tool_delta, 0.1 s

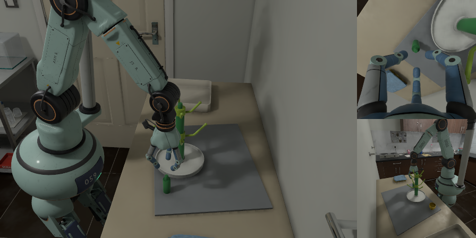R -38 675 740, -1 100 2, 94 0 33, 43, tips 0 -30 147, 25 15 146, -25 15 146. Base. Camera 818, 0 56 83, 100 0 0

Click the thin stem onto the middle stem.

R499500521500499500501t500500499i500499500m501499500 B500500500
